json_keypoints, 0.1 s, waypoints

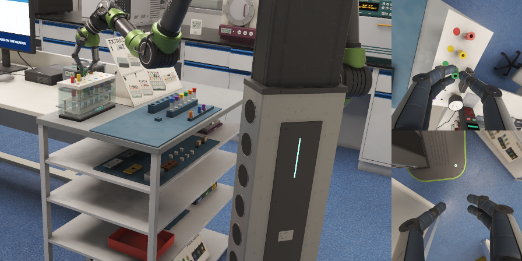R 151 -223 713, 0 0 -100, 100 0 0, 39, tips 0 -29 145, 12 28 147, -12 28 147. L 612 473 1042, 5 10 -99, 43 89 12, 5, tips 0 12 145, 12 -11 146, -12 -10 147. Base. Camera -1176 649 1435, 89 -32 -33, -31 -95 7
{"right": {"points": [151.6, -222.2, 833.0, 121.7, -222.6, 713.0, 181.2, -222.5, 712.9], "thumb": [0.0, -28.9, 145.2], "index": [11.5, 27.6, 146.7], "middle": [-11.5, 27.6, 146.7]}, "left": {"points": [605.9, 460.7, 1161.2, 617.1, 484.3, 1043.5, 606.4, 462.2, 1040.6], "thumb": [0.0, 11.5, 145.5], "index": [11.5, -10.7, 146.3], "middle": [-11.5, -9.8, 146.9]}, "base": [0.0, 0.0, 0.000]}

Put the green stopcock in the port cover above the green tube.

{"right": {"points": [150.7, -223.7, 832.9, 121.6, -223.5, 712.7, 181.2, -223.4, 713.1], "thumb": [0.0, -28.7, 145.5]}, "left": {"points": [605.2, 460.8, 1159.3, 616.2, 484.1, 1041.5, 606.7, 464.3, 1038.8], "thumb": [0.0, 10.3, 144.7], "index": [11.5, -9.6, 145.8], "middle": [-11.5, -8.7, 146.1]}, "base": [0.4, 0.5, 0.000]}
